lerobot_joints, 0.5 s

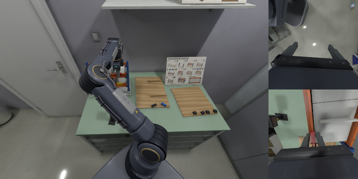R joints -21 60 -92 67 50 87 81, 535 -400 238, 0 -1 -100, 75 -66 0, 25. L joints 43 -29 -22 123 -21 67 -39, 90 441 252, 0 0 -100, -34 94 0, 110. Torso joints 414. Base. Head -45 48. Camera 27 -55 743, 47 -47 -75, -71 -71 0
{"right_j1.pos": -21.1, "right_j2.pos": 60.5, "right_j3.pos": -92.1, "right_j4.pos": 66.5, "right_j5.pos": 50.0, "right_j6.pos": 87.4, "right_j7.pos": 81.3, "right_grip.pos": 23, "left_j1.pos": 42.7, "left_j2.pos": -29.4, "left_j3.pos": -22.0, "left_j4.pos": 123.2, "left_j5.pos": -20.7, "left_j6.pos": 67.0, "left_j7.pos": -38.8, "left_grip.pos": 100, "t1.pos": 413.7, "forward.pos": 0.0, "left.pos": 0.0, "turn_left.pos": 0.0, "pan.pos": -45.1, "tilt.pos": 48.3}

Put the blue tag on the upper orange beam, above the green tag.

{"right_j1.pos": -21.7, "right_j2.pos": 59.3, "right_j3.pos": -93.8, "right_j4.pos": 65.4, "right_j5.pos": 49.4, "right_j6.pos": 89.8, "right_j7.pos": 81.8, "right_grip.pos": 23, "left_j1.pos": 42.8, "left_j2.pos": -29.5, "left_j3.pos": -22.0, "left_j4.pos": 123.2, "left_j5.pos": -20.7, "left_j6.pos": 67.1, "left_j7.pos": -38.9, "left_grip.pos": 100, "t1.pos": 413.5, "forward.pos": 0.0, "left.pos": 0.0, "turn_left.pos": 0.0, "pan.pos": -44.9, "tilt.pos": 48.3}
